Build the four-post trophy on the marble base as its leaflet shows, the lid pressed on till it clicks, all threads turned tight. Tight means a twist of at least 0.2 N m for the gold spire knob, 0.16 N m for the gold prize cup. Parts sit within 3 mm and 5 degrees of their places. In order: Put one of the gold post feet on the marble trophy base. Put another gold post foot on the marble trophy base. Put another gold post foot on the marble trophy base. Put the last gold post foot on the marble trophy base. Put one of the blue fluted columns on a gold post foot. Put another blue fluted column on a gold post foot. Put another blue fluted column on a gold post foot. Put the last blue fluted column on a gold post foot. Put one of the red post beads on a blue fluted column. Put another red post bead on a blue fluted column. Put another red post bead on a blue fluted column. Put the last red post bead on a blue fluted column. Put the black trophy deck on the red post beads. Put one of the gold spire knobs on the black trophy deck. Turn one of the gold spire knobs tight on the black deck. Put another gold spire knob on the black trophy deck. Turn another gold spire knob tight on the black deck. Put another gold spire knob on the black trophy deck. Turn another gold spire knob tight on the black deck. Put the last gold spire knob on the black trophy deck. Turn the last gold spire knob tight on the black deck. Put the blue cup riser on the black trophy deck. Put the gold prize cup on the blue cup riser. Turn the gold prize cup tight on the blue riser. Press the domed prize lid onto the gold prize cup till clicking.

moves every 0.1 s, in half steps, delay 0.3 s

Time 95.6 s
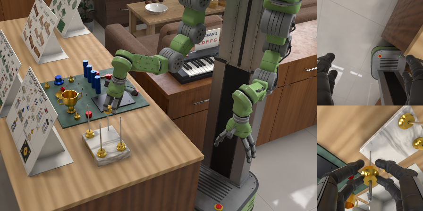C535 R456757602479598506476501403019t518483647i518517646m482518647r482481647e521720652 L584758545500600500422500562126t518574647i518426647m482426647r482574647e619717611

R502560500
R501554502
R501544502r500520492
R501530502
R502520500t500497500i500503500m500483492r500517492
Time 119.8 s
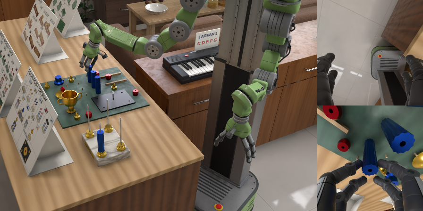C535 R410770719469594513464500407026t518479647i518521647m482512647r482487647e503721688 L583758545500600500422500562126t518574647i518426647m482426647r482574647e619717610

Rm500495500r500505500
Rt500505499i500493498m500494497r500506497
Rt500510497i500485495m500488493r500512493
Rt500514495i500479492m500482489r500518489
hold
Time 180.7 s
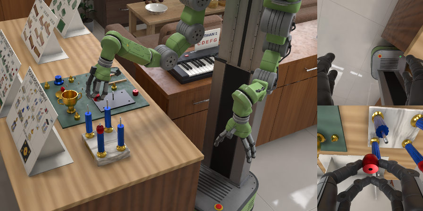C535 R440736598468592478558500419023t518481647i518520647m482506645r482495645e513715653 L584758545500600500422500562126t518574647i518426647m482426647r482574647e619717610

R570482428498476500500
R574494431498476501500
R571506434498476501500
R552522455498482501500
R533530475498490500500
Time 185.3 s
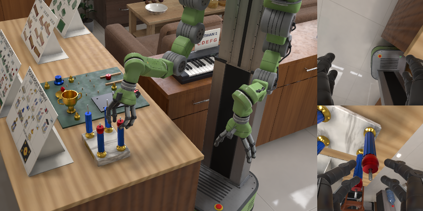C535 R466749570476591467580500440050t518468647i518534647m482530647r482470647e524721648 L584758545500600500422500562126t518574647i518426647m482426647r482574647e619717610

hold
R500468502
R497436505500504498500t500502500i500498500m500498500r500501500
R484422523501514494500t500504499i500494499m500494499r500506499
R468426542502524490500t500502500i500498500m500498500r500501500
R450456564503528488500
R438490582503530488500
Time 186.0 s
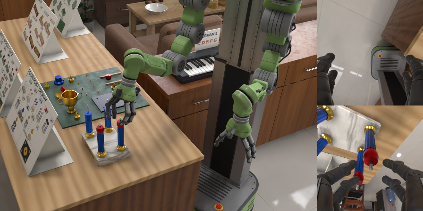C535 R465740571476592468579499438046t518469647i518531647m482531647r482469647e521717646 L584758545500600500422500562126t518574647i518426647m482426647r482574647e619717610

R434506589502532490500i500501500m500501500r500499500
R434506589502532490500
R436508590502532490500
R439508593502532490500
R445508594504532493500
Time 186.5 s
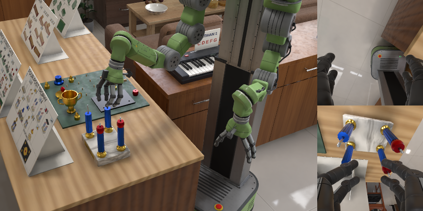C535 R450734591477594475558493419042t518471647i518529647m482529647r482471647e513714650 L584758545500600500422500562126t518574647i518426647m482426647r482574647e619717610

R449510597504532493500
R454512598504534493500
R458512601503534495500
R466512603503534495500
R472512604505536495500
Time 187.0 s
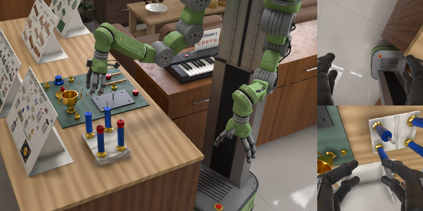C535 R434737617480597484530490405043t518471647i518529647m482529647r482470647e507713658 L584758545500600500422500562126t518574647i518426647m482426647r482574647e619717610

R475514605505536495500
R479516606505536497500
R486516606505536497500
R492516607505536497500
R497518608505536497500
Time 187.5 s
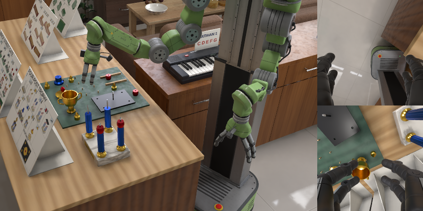C535 R425741646481598493497493400043t518471647i518529647m482529647r482470647e504713667 L584758545500600500422500562126t518574647i518426647m482426647r482574647e619717610

R502520607506536499500
R506522606506536499500
R512522606506536499500
R519524605506538501500
R525526602506538501500
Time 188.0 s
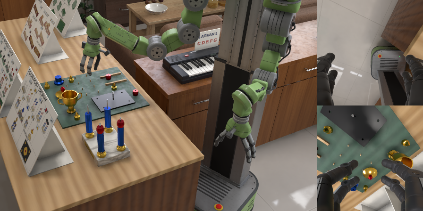C535 R423747676483599503463497407043t518471647i518529647m482529647r482470647e504716675 L584758546500600500422500562126t518574647i518426647m482426647r482574647e619717610

R530526601505536503500
R532526602507536504500
R534528600507536504500
R535532598507534504500
R531548585505530503500
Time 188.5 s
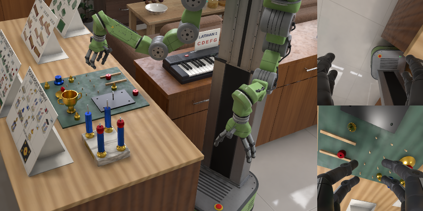C535 R428754705485598513433499426043t518471647i518529647m482529647r482470647e509720683 L583758546500600500422500562126t518574647i518426647m482426647r482574647e619717610

R525564569505524503500
R515566542503516503500
R509556516
R503530503
R502508499501500502500
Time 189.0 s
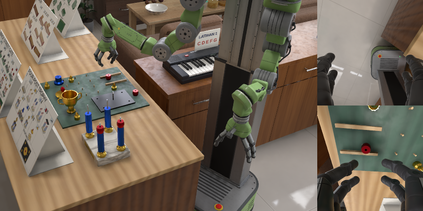C535 R436768728487597521415500447043t518471647i518529647m482529647r482470647e514724687 L584758546500600500422500562126t518574647i518426647m482426647r482574647e619717610

hold
hold
hold
hold
hold
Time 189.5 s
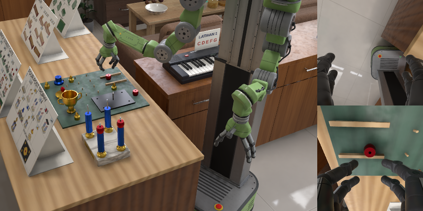C535 R436774729487597522414500449043t518471647i518529647m482529647r482470647e515725686 L583758545500600500422500562126t518574647i518426647m482426647r482574647e619717610

R502498499
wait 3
R502520500
R501542502t500502500i500498500m500498500r500502500
R501548502t500504499i500494499m500494499r500506499
R500544500t500501500i500498500m500498500r500502500
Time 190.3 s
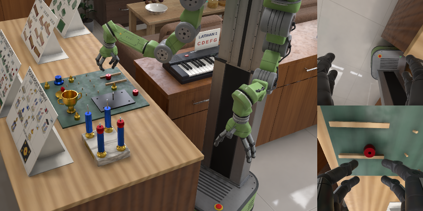C535 R436775729487597522414500449043t518471647i518529647m482529647r482470647e515725686 L584758545500600500422500562126t518574647i518426647m482426647r482574647e619717610

R502536499
R504526501
R502512500
Rm500501500
hold
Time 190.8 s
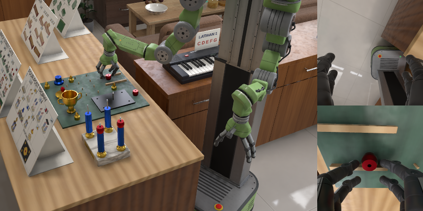C535 R436787729487597522414500449038t518473647i518527647m482527646r482473647e516726686 L583758546500600500422500562126t518574647i518426647m482426647r482574647e619717610

Rt500503500i500497500m500497500r500503500
Rt500505500i500495500m500495500r500505500
Ri500495500r500505500
Rt500505500i500495500m500495500r500505500
Rt500505500i500495500m500495500r500505500
Rt500505500i500495500m500495500r500505500
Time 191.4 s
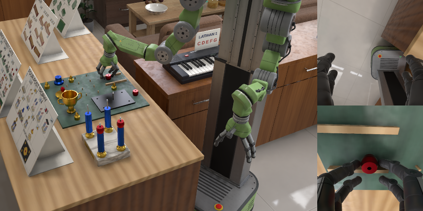C535 R436787729487597522414500449031t518477647i518523647m482523646r482477647e516726686 L583758546500600500422500562126t518574647i518426647m482426647r482574647e619717610

Rt500499500i500500499m500495500r500505500
Ri500500499m500495500r500505500
Rm500495500r500505500
Rm500495500r500505500
Rm500495500r500505500
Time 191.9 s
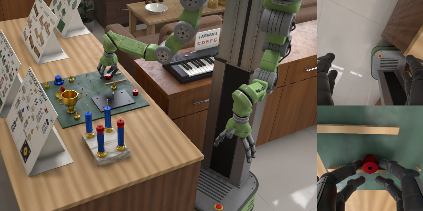C535 R436787729486597522414500449028t518478647i518522647m482516646r482484647e516726686 L584758545500600500422500562126t518574647i518426647m482426647r482574647e619717610

Rm500495500r500505500
Rm500495500r500505500
Rm500495500r500505500
Rm500495500r500505500
Rt500504499i500495499m500496498r500504498
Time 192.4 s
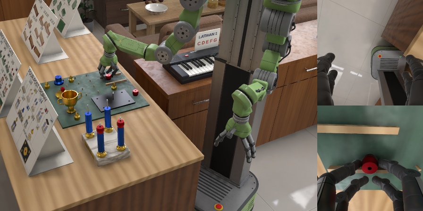C535 R436787729487597522414500449028t518477647i518522646m482509647r482491647e516726686 L583758546500600500422500562126t518574647i518426647m482426647r482574647e619717610

Rt500510497i500487496m500489494r500512494
Rt500515495i500480493m500482490r500518490
Rt500515495i500480492m500482490r500519490
hold
hold
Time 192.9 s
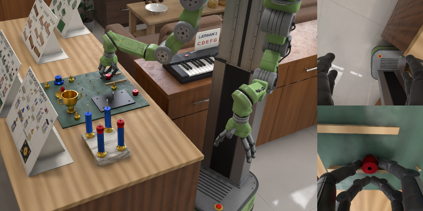C535 R436787729487597522414500449024t518480646i518520646m482506646r482495646e516726686 L583758546500600500422500562126t518574647i518426647m482426647r482574647e619717610

hold
R502478500
R503456497500498500500
R498446481499490498500
R493446461499480496500
R486454435499472496500
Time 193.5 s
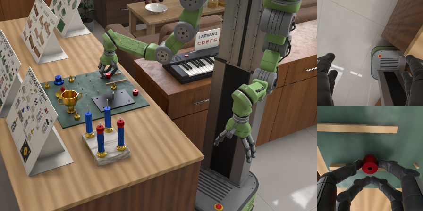C535 R436783729486597522415500448024t518480646i518520646m482505645r482495646e516726686 L583758546500600500422500562126t518574647i518426647m482426647r482574647e619717610

R482464412497470495500
R481468403497470495500
R480466403497470497500
R481468403497470497500
R483468404497468497500
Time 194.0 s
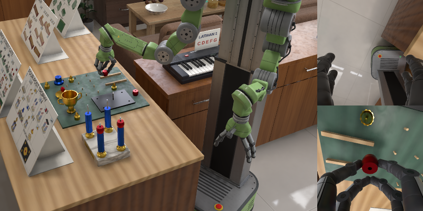C535 R432771710485597517430502429024t518480646i518520646m482505645r482495646e515725682 L583758545500600500422500562126t518574647i518426647m482426647r482574647e619717610

R485466404497468497500
R490466403497470497500
R490466403496470499500
R492466404496468499500
R494464404496468499500
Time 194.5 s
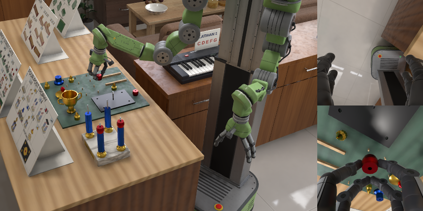C535 R427762683483598511453502412023t518480646i518520646m482505645r482495646e511722675 L583758545500600500422500562126t518574647i518426647m482426647r482574647e619717610

R494464404498468501500
R496464404498468501500
R498462403498468501500
R500464403498470501500
R502462404498470501500
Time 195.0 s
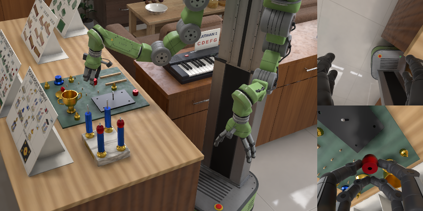C535 R424753656481598504482501402023t518480646i518520646m482505645r482495646e507719668 L584758545500600500422500562126t518574647i518426647m482426647r482574647e619717610

R504464404498468501500
R504462404498468501500
R508462405497470503500
R510462404499470504500
R510464404499468504500
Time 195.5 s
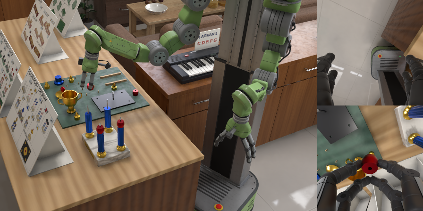C535 R424744628480598497512500401023t518480646i518520646m482505645r482495646e502713658 L584758545500600500422500562126t518574647i518426647m482426647r482574647e619717610

R512464404499468504500
R514468407499468506500
R513474411499470506500
R510494430499478504500
R508514457497486503500
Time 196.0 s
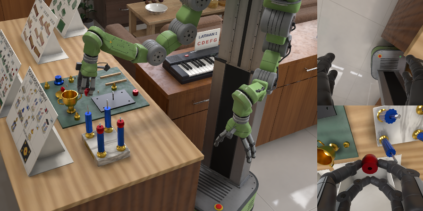C535 R427734601478597491541501409023t518480646i518520646m482505645r482495646e499706646 L584758545500600500422500562126t518574647i518426647m482426647r482574647e619717611

R504514482
Re502494500
hold
R501498502500500500500
hold
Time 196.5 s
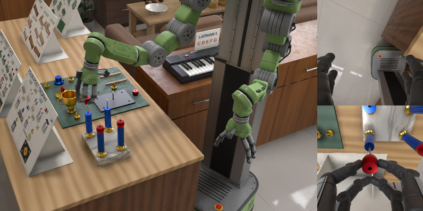C535 R428735590477596488551501414023t518480646i518520646m482505645r482495646e499705641 L584758545500600500422500562126t518574647i518426647m482426647r482574647e619717611

hold
R501502502
R501506504
R503510505
R503510503
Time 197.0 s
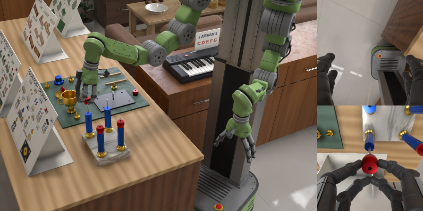C535 R428736590477596488551501414023t518480646i518520646m482505645r482495646e499705641 L584758545500600500422500562126t518574647i518426647m482426647r482574647e619717611

R502510500
R502508500
R502508500
R502508500
hold
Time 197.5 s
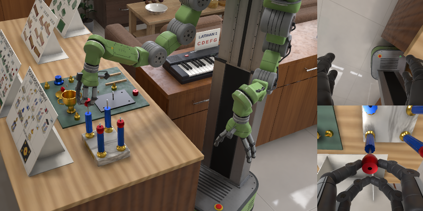C535 R428739590477596488551501414023t518480646i518520646m482505645r482495646e500706642 L584758545500600500422500562126t518574647i518426647m482426647r482574647e619717611

R503500503
hold
hold
hold
hold
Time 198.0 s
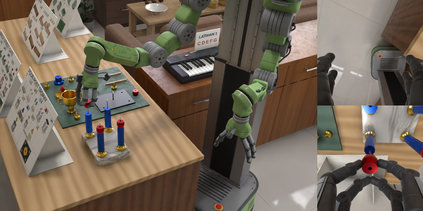C535 R428740591477596488551501414023t518480646i518520646m482505645r482495646e500707642 L584758545500600500422500562126t518574647i518426647m482426647r482574647e619717611

R502518500
R502536500
R501536502
R501528502
R501520502
R502514500t500510497i500485495m500487494r500514494
R502506500t500503499i500495499m500495498r500505498
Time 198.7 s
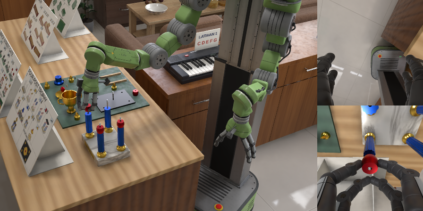C535 R428747591477597488551501414023t518480646i518520646m482505645r482495646e501710643 L584758545500600500422500562126t518574647i518426647m482426647r482574647e619717611

Rt500499500i500501500m500501500r500499500
Rt500499500i500501500m500501500
Rt500498500i500502500m500502500r500498500
Rt500498500i500502500m500502500r500498500
Rt500495500i500506500m500507500r500493500
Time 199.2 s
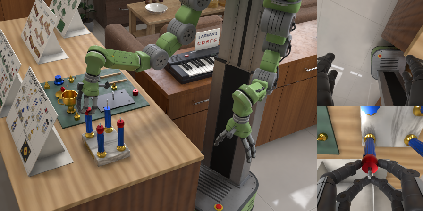C535 R428750590477596488551501414028t518478647i518522646m482508646r482493646e502710643 L584758545500600500422500562126t518574647i518426647m482426647r482574647e619717611

Rt500490500i500511500m500519500r500482500
Rt500489500i500511500m500521500r500478500
Rt500494500i500507500
Rt500499500i500502500m500509500
Rt500502500i500498500r500496500
Ri500498500
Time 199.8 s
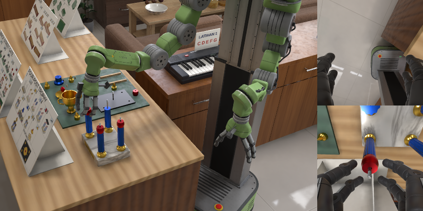C535 R428750590477596488551501414051t518467647i518533647m482527646r482473646e502710643 L584758545500600500422500562126t518574647i518426647m482426647r482574647e619717611

hold
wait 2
R513474507
R523448518500498500500
R525432535500494500500
R518434556500490498500
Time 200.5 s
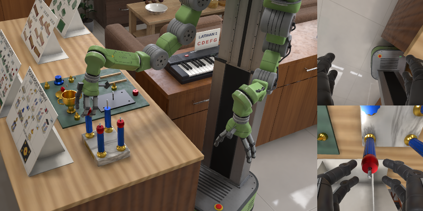C535 R429748591477596488551501414047t518468647i518532647m482531646r482469646e502710644 L584758545500600500422500562126t518574647i518426647m482426647r482574647e619717611

R491472572502488499500
R464514584502486499500
R455536588501484496500
R459542589500484498500t500502500i500498500m500499501r500501500
R470540592500484500500t500505499i500494499m500495499r500505499
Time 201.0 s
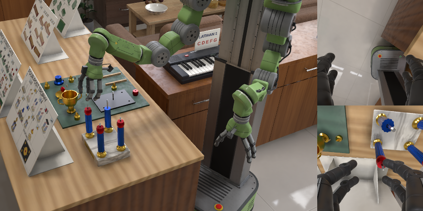C535 R429738607478597486559502420047t518468647i518532647m482531646r482469646e503710651 L584758545500600500422500562126t518574647i518426647m482426647r482574647e619717610

R486538595502484500500t500502500i500498500m500499500r500501500
R502536597502484500500
R514536598500484500500
R525534596500484500500
R536532593500484500500
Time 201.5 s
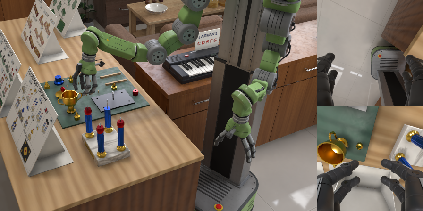C535 R422750632482597483571501430042t518471647i518529646m482529646r482471646e503715663 L583758545500600500422500562126t518574647i518426647m482426647r482574647e619717611

R550532586500484500500
R562530578502484499500
R572530570502486499500
R577528565500486500500
R582528562500486500500
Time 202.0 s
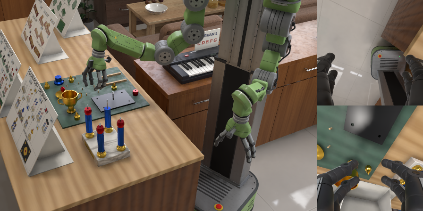C535 R433759656485597480582500442042t518471647i518529647m482530646r482470646e516721673 L583758546500600500422500562126t518574647i518426647m482426647r482574647e619717610

R583528556500486498500
R586528553500486498500
R589528551500486498500
R591528548500488500500
R588526545500488500500
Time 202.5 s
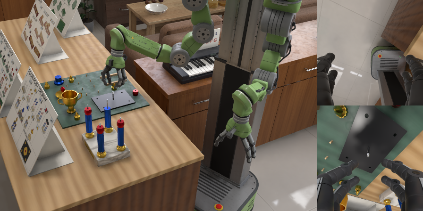C535 R455767673488597477589500454042t518471647i518529647m482530646r482470646e537725676 L584758545500600500422500562126t518574647i518426647m482426647r482574647e619717610

R572520535500490498500
R552514524500492498500
R528508513
R509504504
hold
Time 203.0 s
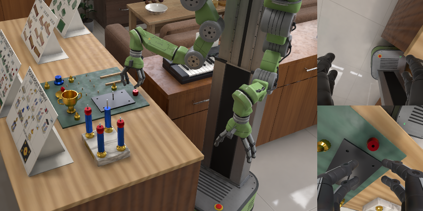C535 R476773683490596475593501463042t518471647i518529647m482530646r482470646e553724671 L584758545500600500422500562126t518574647i518426647m482426647r482574647e619717610

hold
hold
hold
R501500502
hold
hold
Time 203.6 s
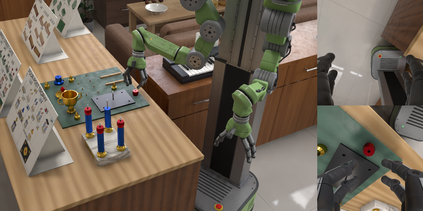C535 R477773684490597476593500463042t518471647i518529647m482530646r482470646e553724671 L584758545500600500422500562126t518574647i518426647m482426647r482574647e619717610

hold
R499522504
R499544504t500502500i500498500m500498500r500502500
R501548504t500504499i500495499m500495499r500505499
R501546502t500501500i500499500m500499500r500502500
R500536500m500499500
R500526500m500501501
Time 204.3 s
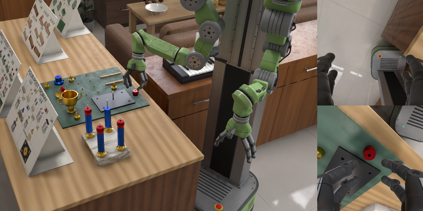C535 R477780685491597476593500463041t518472647i518528647m482529646r482471646e553725671 L584758545500600500422500562126t518574647i518426647m482426647r482574647e619717610

R502514500
hold
hold
Rt500503500i500497500m500497500r500502500
Rt500505500i500495500m500495500r500504500
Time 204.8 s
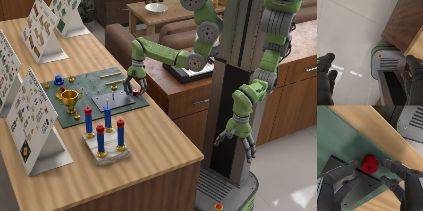C535 R477787685491597476593500463039t518473647i518528646m482528647r482473646e554726670 L584758545500600500422500562126t518574647i518426647m482426647r482574647e619717610

Rt500505500m500495500
Rt500505500i500495500m500495500r500504500
Rt500505500i500495500m500495500r500504500
Rt500501500i500499500m500495500r500504500
Ri500501500m500495500r500504501
Rm500495500r500504501
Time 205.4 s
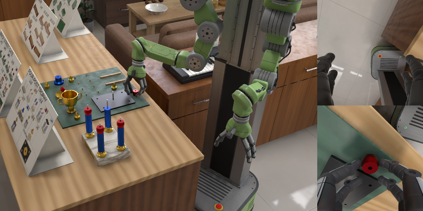C535 R477787685490597476593500463029t518478647i518523647m482521647r482478646e554726670 L584758545500600500422500562126t518574647i518426647m482426647r482574647e619717610

Rm500495500r500505500
Ri500499500m500495500r500506500
Rm500495500r500506500
Rm500495500r500506500
Rm500495500r500506500
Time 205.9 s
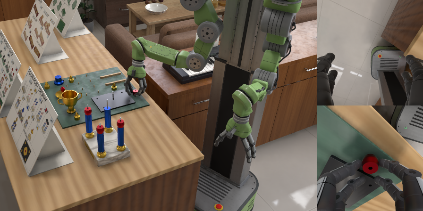C535 R477787685490597476593500463030t518478647i518524647m482514647r482484647e554726670 L584758545500600500422500562126t518574647i518426647m482426647r482574647e619717610

Rm500495500r500506500
Rm500495500r500506500
Rt500504499i500495499m500497498r500504498
Rt500509497i500487496m500490495r500510495
Rt500514495i500480493m500484491r500516491
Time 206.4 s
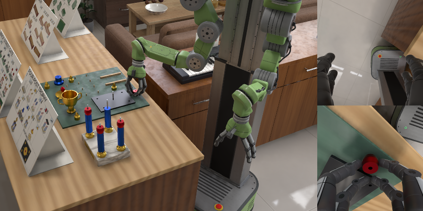C535 R477787685490597476593500463030t518478647i518524647m482507647r482492647e554726670 L584758545500600500422500562126t518574647i518426647m482426647r482574647e619717610

Rt500514494i500479492m500482490r500517490
Rt500515495i500479492r500517491
Rt500514495m500483491
hold
hold
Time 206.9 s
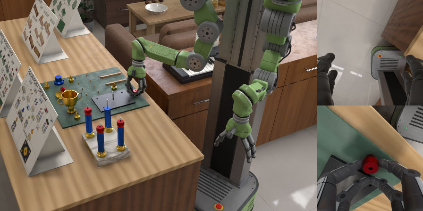C535 R477787685490597476593500463025t518481646i518522646m482505645r482495645e554726670 L584758545500600500422500562126t518574647i518426647m482426647r482574647e619717610

R502478500
R498456500
R478444489
R454444475
R431452463
R414462453
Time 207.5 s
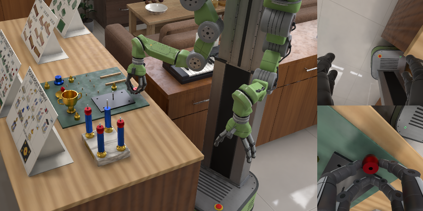C535 R476781684490597476593500463025t518481646i518522646m482505645r482495645e552725671 L584758545500600500422500562126t518574647i518426647m482426647r482574647e619717610

R409466450
R409466448
R415464443
R423460435
R433456427
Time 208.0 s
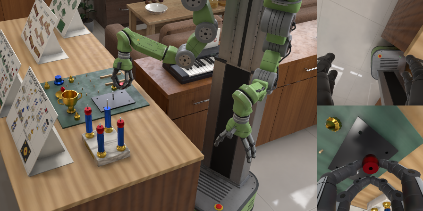C535 R455770672491597476593500463025t518481646i518522646m482505645r482495645e532724676 L584758545500600500422500562126t518574647i518426647m482426647r482574647e619717610

R442456421
R454454413
R466452408
R479450407
R492450404
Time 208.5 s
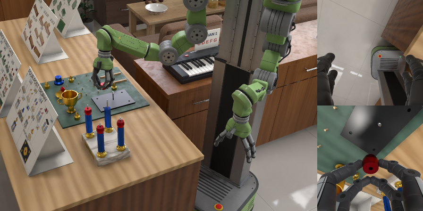C535 R435759652491597476593500463025t518481646i518522646m482505645r482495645e513719672 L583758545500600500422500562126t518574647i518426647m482426647r482574647e619717610

R508448405
R524446407
R539448413
R550450417
R560452419
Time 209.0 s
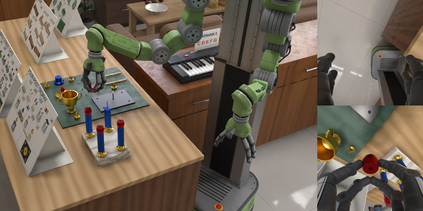C535 R432745626490597476593500463025t518481646i518522646m482505645r482495645e506713662 L583758545500600500422500562126t518574647i518426647m482426647r482574647e619717610

R561460424
R551484442
R535506463
R516510483
R505504495
